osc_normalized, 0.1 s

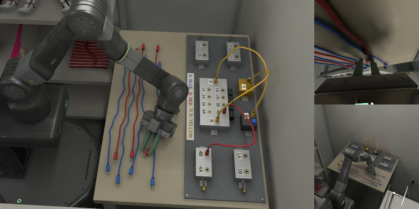R 522 -202 816, -37 -61 -71, 86 -51 0, 20. Base. Camera 584 -811 1948, -3 57 -82, 100 5 0

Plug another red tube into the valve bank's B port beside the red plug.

[0.000, 0.000, 0.000, 0.000, 0.000, 0.000, 1.00, 0.000, 0.000, 0.000]
